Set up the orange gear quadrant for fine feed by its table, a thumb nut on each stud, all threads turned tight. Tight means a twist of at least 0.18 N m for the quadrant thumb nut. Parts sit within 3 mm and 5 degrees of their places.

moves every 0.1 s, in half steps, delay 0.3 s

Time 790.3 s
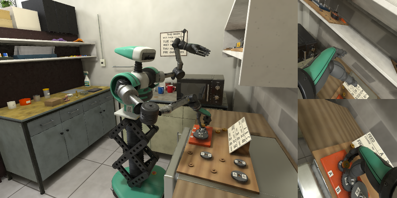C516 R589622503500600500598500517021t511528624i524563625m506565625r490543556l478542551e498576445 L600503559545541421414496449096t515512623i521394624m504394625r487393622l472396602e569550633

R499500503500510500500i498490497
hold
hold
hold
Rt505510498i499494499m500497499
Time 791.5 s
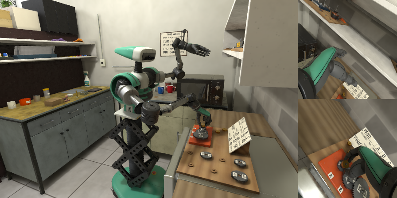C516 R589622503500600500600500503025t512526624i524567626m506565625r490543556l478542551e499576446 L600503559545542421414496449096t515512623i521394624m504394625r487393622l472396602e569550633

Rt501499500r500499502l500499501
Rt502499500m500501500r500500504l500499503
Rt502500500r500499505l500499503
R500498500r500499503l501498506
Ri499500500r500497504l500499503
Rr500498504l500500503
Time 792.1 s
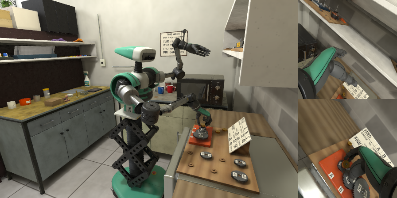C516 R589622503500600500600500503031t514524624i524569626m506569625r490543559l478541553e499576446 L600503559545542421414496449096t515512623i521394624m504394625r487393622l472396602e569550633

Rl500500502
R500490500t500498500i500502500m501503501r500500502l501499502
R500474500r500500502l501500501
R511466498500496500500m500502500l501500501
R526470494498488501500l500500501
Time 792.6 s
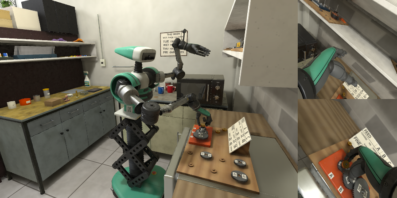C516 R589621503500600500600500503031t515524624i523570626m506569625r490540565l478539558e499576446 L600503559545542421414496449096t515512623i521394624m504394625r487393622l472396602e569550633

R548484490498476501500
R569492487500460500500
R579500484503448501500
R578506482502442499500
R566520486501446497500
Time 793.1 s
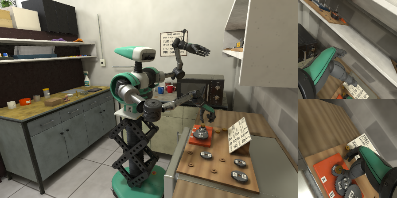C516 R596615502500600499599501515035t515522624i524571626m506572625r490540566l479539560e502573447 L600503559545542421414496449096t515512623i521394624m504394625r487393622l472396602e569550633

R546536491501458497500
R523542496501472497500
R508530498501484497500
R502516499500492500500
hold
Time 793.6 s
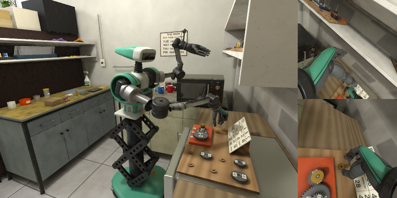C516 R612619499499600500584501554035t515522624i524571626m506572625r490540566l478539560e513574458 L600503559545542421414496449096t515512623i521394624m504394625r487393622l472396602e569550633

hold
hold
hold
hold
R501522497
R501542497499500498500e498510504
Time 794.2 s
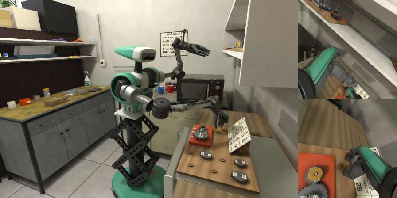C516 R613624498500600500580500560035t515522624i524571626m506572625r490540566l478539560e514575460 L600503559545542421414496449096t515512623i521394624m504394625r487393622l472396602e569550633

R501548497
R501534497t500503500i500496500m500498500
R498522501t500505500i500494500m500495500
R500508500t500505500i500494500
Rt500505500i500494500m500495500
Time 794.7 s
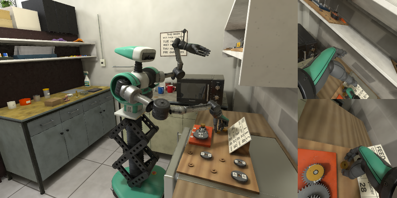C516 R613630498500600500580500560035t515522624i524571626m506572625r490540566l478539560e514577461 L600503559545542421414496449096t515512623i521394624m504394625r487393622l472396602e569550633

Rt500505500i500494500m500495500
Rt500499500i500498499m500495500
Rt501505498i499495498m500498499
Rt502517495i499491497m500495497r500501498l500500498
Rt503528491i498487496m500491496r500500497l501500497
Rt503530489i498485495m500489495r500500497
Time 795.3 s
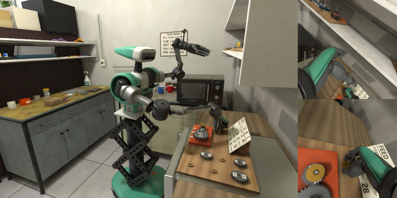C516 R613633498501600500580500560024t515526625i524565626m506565626r490540566l478539560e514578462 L600503559545541421414496449096t515512623i521394624m504394625r487393622l472396602e569550633

Rt503528490m500488495r500500497l501501497
Rt503527490i497484495r500500497
Rr500500497l500500498
Rr500500497l500500498
hold
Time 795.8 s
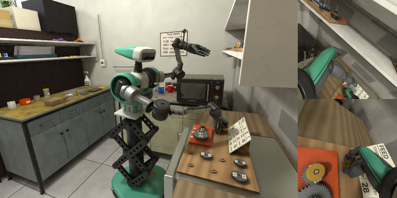C516 R613633498501600500580500560020t515529624i524564625m506564625r490540563l479539557e514578462 L600503559545542421414496449096t515512623i521394624m504394625r487393622l472396602e569550633

R500490500r500501497l500501498
R500472500
R495452499
R486438496r499501498l500501498
R467438492
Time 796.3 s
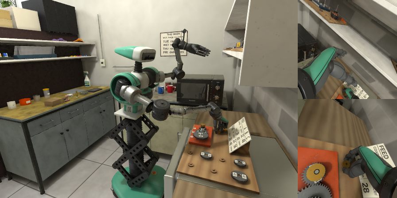C516 R613633498500600500580500560021t515529624i524564626m506564625r490540559l479540553e514578462 L600503559545542421414496449096t515512623i521394624m504394625r487393622l472396602e569550633

R439452483
R416468476r500502499
R402476472e422492430
R406480474e422488439
R418484479
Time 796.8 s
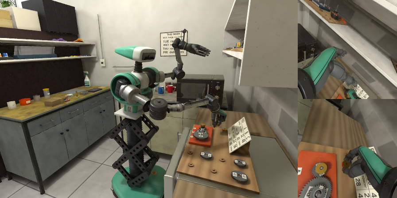C516 R607619496501600499580500560021t515529624i524564626m506564625r490541556l478541551e508574453 L600503559545541421414496449096t515512623i521394624m504394625r487393622l472396602e569550633

R441490486
R464494491
R484496496
hold
hold
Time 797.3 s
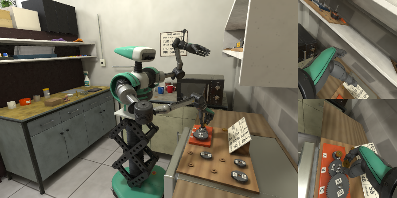C516 R586615490501600499580499560021t515529624i524564626m506564625r490543556l478541551e490572439 L600503559545541421414496449096t515512623i521394624m504394625r487393622l472396602e569550633

hold
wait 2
R498508501501500502500
R498520501
R498524501
R500522500
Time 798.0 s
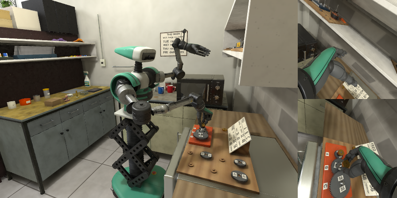C516 R583614489501600500580500560021t515529624i524564626m506564625r490543556l478541551e489572438 L600503559545542421414496449096t515512623i521394624m504394625r487393622l472396602e569550633

R500520500
R500520500
hold
R498504501
hold
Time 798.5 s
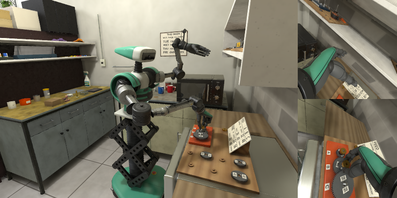C516 R583619489500600500580500560021t515529624i524564626m506564625r490543556l478541551e488574439 L600503559545542421414496449096t515512623i521394624m504394625r487393622l472396602e569550633

hold
R498504501498540501500
R498504501498578501500
R498504501498596501500
R498504501500598500500
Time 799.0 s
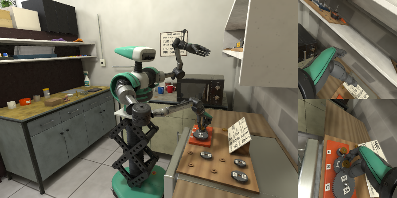C516 R583621489500600500581500558021t515529624i524564626m506564624r490543556l478541551e488575439 L600503559545542421414496449096t515512623i521394624m504394625r487393622l472396602e569550633

R498504501499600498500
R500504500497594499500
R500502500498562501500e535508524
hold
hold
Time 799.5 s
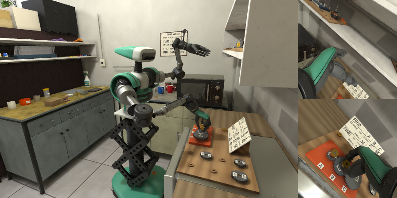C516 R583621489500600501599500486020t514529624i524564626m506564624r490543556l478541551e490577440 L600503559545542421414496449096t515512623i521394624m504394625r487393622l472396602e569550633

hold
Rt504521493i499489497m499491497
Rt501507498i500496499m500497499
R502500499t500499500i500501500m500501500
R505498497t500499500i499501500
R506494499t500499500i499502500m500502500
R510492501t500499500i499503500m500503500
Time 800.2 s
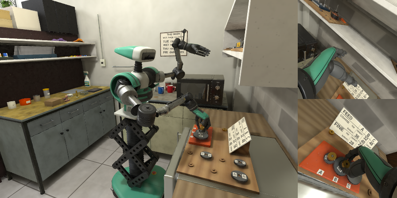C516 R583621489500600500592500460021t514529624i524564626m506564625r490543556l478541551e494578443 L600503559545542421414496449096t515512623i521394624m504394625r487393622l472396602e569550633

R521494508t500498500i500506500m500505500r500499501l500499501
R531496514m500503500r500499502
R535498507t502502499i500502500r500498506l500499504
R534498494t502506499r500499504l501499504
R526500478t501507499m500501501r500497505l501499506
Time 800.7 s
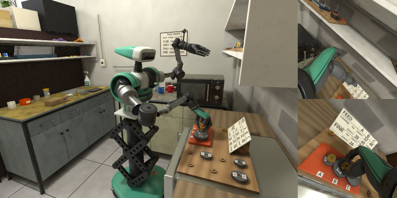C516 R585620489499600500592501460030t513522625i523567626m506567625r490543556l478541551e496578445 L600503559545542421414496449096t515512623i521394624m504394625r487393622l472396602e569550633

R515500466t499508499r500498504
R497500460t496506499l500499504
R483500459t492504499l500500502
R470500473t491499500r500501501
R462502490500500500500t493495501r500501501
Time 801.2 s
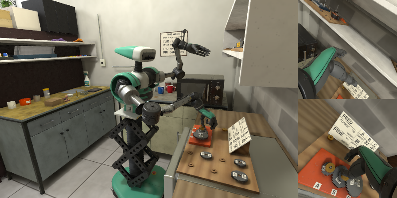C516 R593620489499600500592501460033t522523624i523570626m506570625r490539563l479539557e500578447 L600503559545541421414496449096t515512623i521394624m504394625r487393622l472396602e569550633

R466502509t496493501r500501501
R475500524t498492502e494498494
R490500534t501495501r500500501
R504500535t503496501
R520500530t505499500
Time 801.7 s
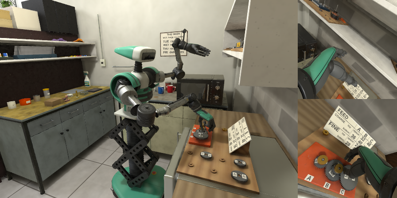C516 R586620483500600500592500460028t511527623i523570626m506571626r490540565l478539559e494578443 L600503558545542421414496449096t515512623i521394624m504394625r487393622l472396602e569550633

R529498522t506502500
R534498506t506505500
R533500490t504507500
R521502473t501507499
R509500464t499506499
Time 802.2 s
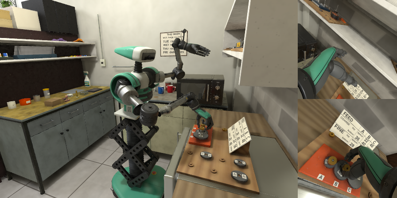C516 R587620491499600500592501460039t513517625i523570626m506571626r490540566l478539559e499578446 L600503559545542421414496449096t515512623i521394624m504394625r487393622l472396602e569550633

R492500463t496505499
R479500464t492502500
R466502478t491497500
R462504495t492493501
R466502513t495490501e484496489
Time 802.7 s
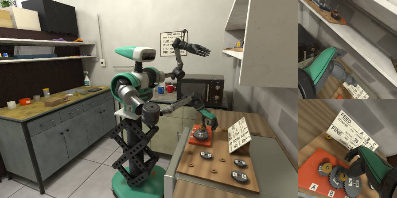C516 R593620487500600500592500460029t523526624i523570626m506571626r490540566l478539559e499578446 L600503559545541421414496449096t515512623i521394624m504394625r487393622l472396602e569550633

R477500528t499490502
R495500535t501492501
R510500536t503496501
R522500529t504499500
R531500517t504502500
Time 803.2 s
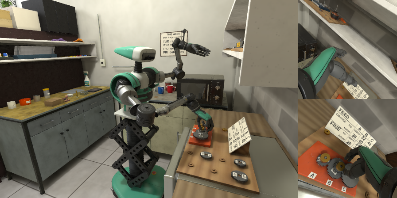C516 R585620484500600500592500460030t511525624i523570626m506571626r490540566l478539559e494577443 L600503558545542421414496449096t515512623i521394624m504394625r487393622l472396602e569550633

R532500499t503505500
R528500484t502506500
R517500469t500507499
R505500462t498507499
R488500460t494506499
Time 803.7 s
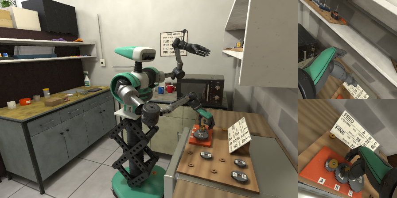C516 R590620491499600500592501460039t516517625i523570626m506571626r490540566l478539559e500578447 L600503559545542421414496449096t515512623i521394624m504394625r487393622l472396602e569550633

R473500462t490503500
R463500480t490497500
R461504497t493493501
R470504504t496491501e480496486
R479502501t499493501
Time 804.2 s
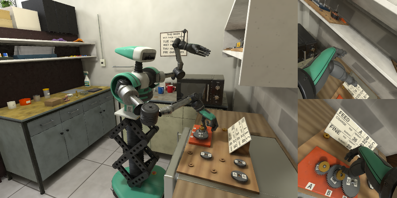C516 R592620485500600500591500459025t520531623i523570626m506571626r490540566l478539559e497578445 L601503559545542421414496449096t515512623i521394624m504394625r487393622l472396602e569550633

R490500499t502497501
Rt504500501
R499500498t503501500
Rt502501500
hold
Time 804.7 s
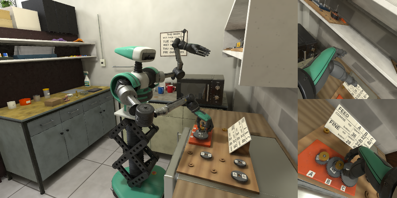C516 R584621483500600500592500460033t511522624i523570626m506571626r490540566l478539559e492577442 L600503559545541421414496449096t515512623i521394624m504394625r487393622l472396602e569550633

hold
R493496523
R490494543
R506496550
R529498541
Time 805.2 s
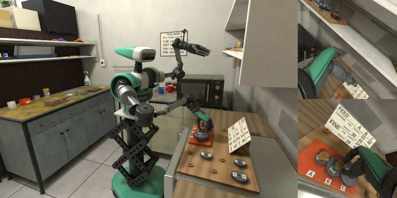C516 R584621483500600500592500460032t515523625i523570626m506571626r490540566l478539559e492577441 L600503559545542421414496449096t515512623i521394624m504394625r487393622l472396602e569550633

R544500516
R546500491
R532498472
R513498462
R496500458
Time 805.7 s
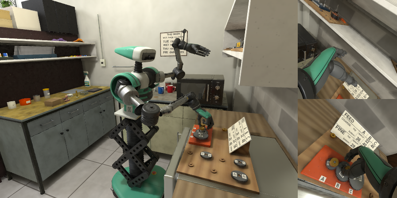C516 R589620492499600500592501460034t516522625i523570626m506571626r490540566l478539559e499579447 L600503559545542421414496449096t515512623i521394624m504394625r487393622l472396602e569550633

R483500459t492501499e470490476
R468502470t489497500
R460504487500498500500t490493501
R462504506t493491501
R474500522t497492501
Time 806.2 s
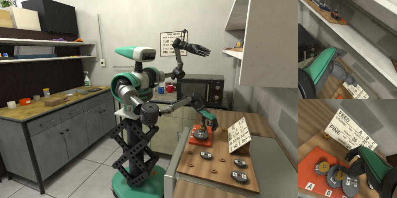C516 R591620483500600500591500459025t518530623i523570626m506571626r490540566l478539559e498577445 L601503559545542421414496449096t515512623i521394624m504394625r487393622l472396602e569550633

R489498532t503498500
R503500536t505501500
R518500531
R529500522t505504500
R534500506t505506500
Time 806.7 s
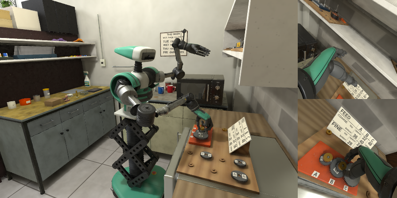C516 R584620486500600500592500460034t510521624i523570626m506571626r490540566l478539559e494578443 L600503559545541421414496449096t515512623i521394624m504394625r487393622l472396602e569550633

R533500490t503508500
R523500472t501508499
R510500462t498507499
R494500459t495504499
R480500463t491501500
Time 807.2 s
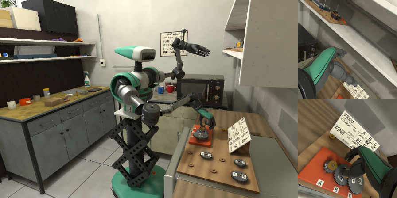C516 R591621490499600500592500460034t519522625i523570626m506571626r490540566l478539559e500579447 L600503559545541421414496449096t515512623i521394624m504394625r487393622l472396602e569550633

R468500477t491496500e472490477
R463502492t493492501e474494480
R469500511t496490501
R479500527t499492501
R494498534t500494501
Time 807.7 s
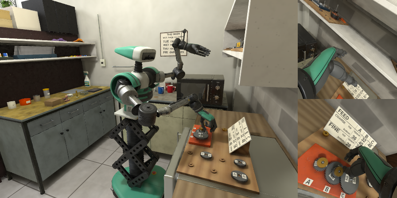C516 R589621483500600500592500460023t515532623i523570626m506571626r490540566l478539559e495577444 L600503559545542421414496449096t515512623i521394624m504394625r487393622l472396602e569550633

R509500534t502497501
R524500528t503499500
R531500517t504502500
R532500499t505505500
R530500484t504508500
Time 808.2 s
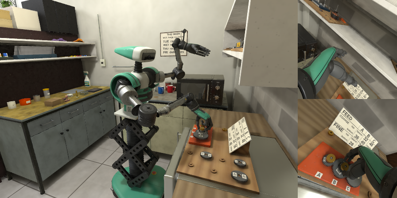C516 R586621490500600500592500460038t510518625i523570626m506571626r490540566l478539559e495578444 L600503559545542421414496449096t515512623i521394624m504394625r487393622l472396602e569550633

R519500470t501510499
R506500459t498510499
R487500459t494507499
R473502462t490503499
R464502482t490497500e471492478
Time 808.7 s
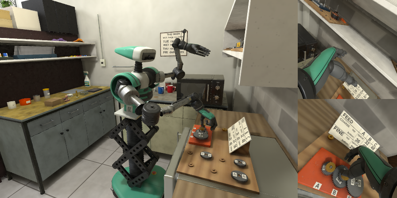C516 R592621489500600500592500460034t523522625i523570626m506571626r490540566l478539559e500578447 L600503559545541421414496449096t515512623i521394624m504394625r487393622l472396602e569550633

R463502496t493493501
R469500502t496491501
R478502499t500493501
Rt503497501
hold
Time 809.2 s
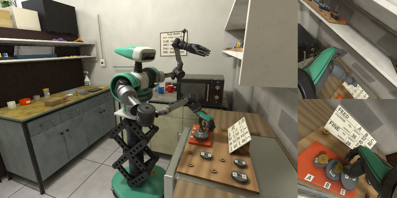C516 R586621483500600500592500460028t512528624i523570626m506571626r490540566l478539559e494577442 L600503558545542421414496449096t515512623i521394624m504394625r487393622l472396602e569550633

hold
R498498501t501500500
R498498501
hold
R500500500500496500500
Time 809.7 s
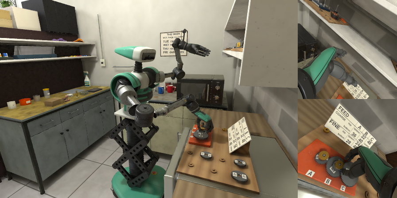C516 R584621482500600500592500460032t514523625i523570626m506571626r490540566l478539559e492577441 L600503559545542421414496449096t515512623i521394624m504394625r487393622l472396602e569550633

R500498504500478500500
R498496508500458500500
R497494511500442500500
R497494511500436500500
R498494508503434501500
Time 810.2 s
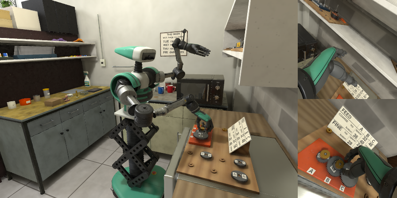C516 R584621483500600500594500466032t515523624i523570626m506571626r490540566l478539559e491577441 L600503559545542421414496449096t515512623i521394624m504394625r487393622l472396602e569550633

R498494508503434501500
R500494507502434499500
R499494510502432499500
R497494511500432500500e514492504
R497494511500434500500i500499499
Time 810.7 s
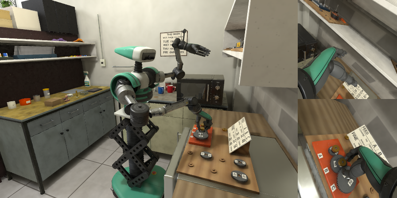C516 R583620486499600500596501527033t515523624i523571626m506571626r490540566l478539559e486575438 L600503559545542421414496449096t515512623i521394624m504394625r487393622l472396602e569550633

R497496511500438500500
R497500511503444501500
R498510508502464499500
R499520505500486500500t500503500i500499501m500496500
R499516503t500505500i500497501m500494500
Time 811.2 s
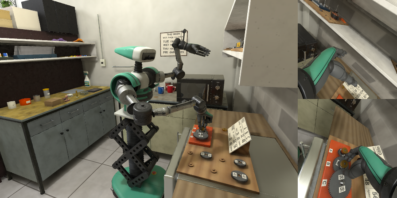C516 R583619489500600500566500575032t515523624i523570625m506571626r490540566l478539559e490574439 L600503559545542421414496449096t515512623i521394624m504394625r487393622l472396602e569550633

R498508501t500505500i500496500m500494500
Rt500505500i500494500m500494500
Rt500500499i500494500m500499500
Rt500499500i500495500m500500499
Rt500505499i500498499m500496498
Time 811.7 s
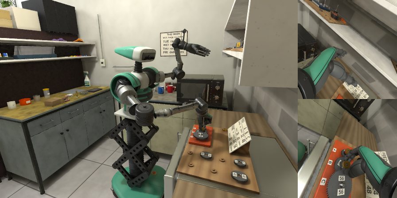C516 R583622489500600500558500582025t515527625i523567626m506566626r490540566l478539559e492576441 L600503559545542421414496449096t515512623i521394624m504394625r487393622l472396602e569550633

Rt501512497i499496498m500492497r500501498l501500498
R499500498500506500500t502516496i499494498m500491497r500500497
R499500498500534500500r500500497l501500497
R500500500498566501500m499491497r500500497
R500500500498582501500i499493498m499490497r500500497l500500498
R499500498499584498500t501516496i499492498r500500497l500500498
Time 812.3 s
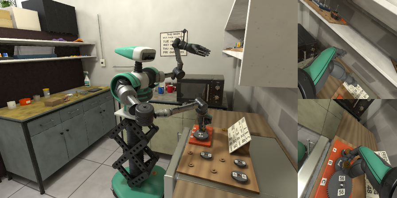C516 R583622490500600500559500581022t515528624i524564625m507566626r490540564l479539558e492576441 L600503559545542421414496449096t515512623i521394624m504394625r487393622l472396602e569550633

R499500498499584498500t501518495i499492497m500488496r500500497l500500498
R499500498499586498500i498491497r500500497l500501498e510504506
R501500497498586501500l500501498
R499500498498586501500m499487495r500501498l500501498
R498500497498586501500
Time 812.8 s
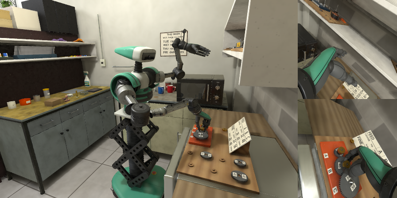C516 R583622490500600500596500527021t516529624i524563625m506566626r490540560l479539555e487575438 L600503559545541421414496449096t515512623i521394624m504394625r487393622l472396602e569550633

R498500497497586499500
R498498497498586501500t499518494r499501499l500501499e556512544
R498498497498586501500
R496498498498584501500
R496498498498578501500m500489496r500502499
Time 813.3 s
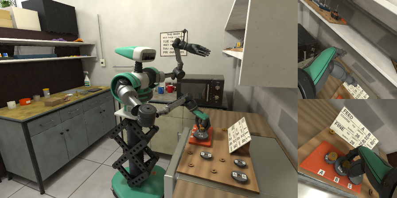C516 R583622490500600500588500453021t517529624i524564625m506565626r491541557l478541552e496579445 L600503559545542421414496449096t515512623i521394624m504394625r487393622l472396602e569550633

R496498498498552501500
R495498499
hold
Rt497518494
Rt498514496i499493498m500491497
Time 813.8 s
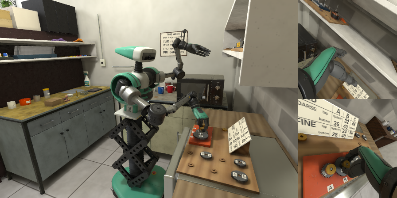C516 R583622490501600500540500408021t517529624i524563625m506565626r490543556l478542551e508583457 L601503559545542421414496449096t515512623i521394624m504394625r487393622l472396602e569550633

Rt499505499i500498499m500497499
R495498499501500502500t500499500i500501500m500501500
Rt500499500i500501500m500501500
Rt499498500i499502500m500502500
Rt499498500i499502500m500502500
Rt499497500i499503500m500504500
hold
